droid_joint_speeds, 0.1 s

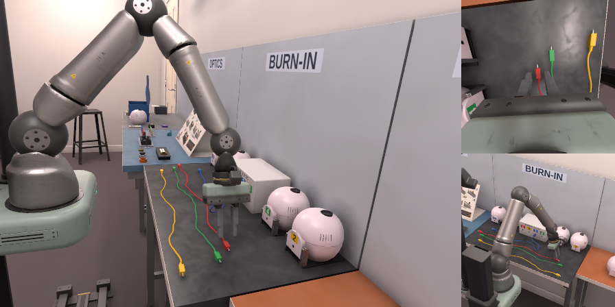R joints -7 35 -27 120 1 25 74, 461 -176 46, 0 -26 -97, -100 1 0, 26. Torso joints 505. Base. Camera 225 -768 425, 35 90 -27, 94 -34 7

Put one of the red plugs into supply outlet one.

[0.02, 0.10, 0.03, -0.01, 0.05, -0.07, 0.03, 0.77, 0.000, 0.000, 0.000, 0.00]
